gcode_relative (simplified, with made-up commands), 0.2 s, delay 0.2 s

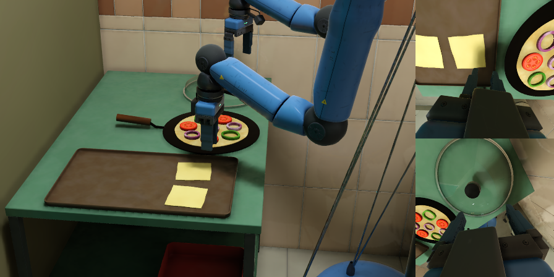R 640 -215 138, 0 0 -100, 0 -100 0, 94. L 431 231 69, 0 2 -100, 33 -95 -2, 31. Base. Camera -372 1337 786, 52 -72 -46, -81 -59 0

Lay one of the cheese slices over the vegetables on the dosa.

T2 G91 G1 X-11.6 Y41.5 Z-4.0 A0.3 B0.2 C2.1 S31.4
